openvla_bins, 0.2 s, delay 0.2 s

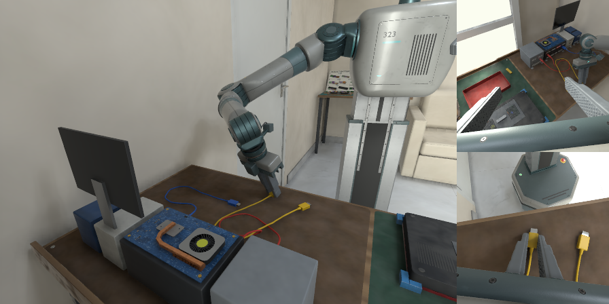R 144 125 726, 40 72 57, 62 25 -75, 19. L 479 -180 386, -69 73 -1, -45 -41 80, 128. Base. Camera 400, -5 -93 -36

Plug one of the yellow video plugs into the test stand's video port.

125 122 120 129 146 134 0 128 128 128 128 128 128 255 128 128 128
